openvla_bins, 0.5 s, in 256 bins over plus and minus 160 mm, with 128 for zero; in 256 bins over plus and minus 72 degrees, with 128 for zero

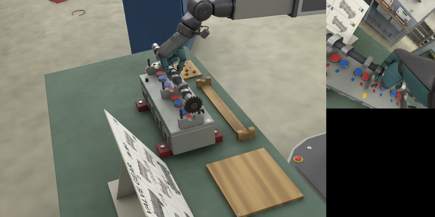R 33 -118 1380, 10 85 52, -96 22 -16, 0, tips 15 33 121, 16 62 122, 7 33 70, -8 29 65, -17 31 57. Base. Camera 850, -12 -83 -55

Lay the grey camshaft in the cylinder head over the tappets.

127 146 139 126 129 126 0 128 128 128 128 128 128 128 128 128 128 128 128 128 128 128 128 128 128
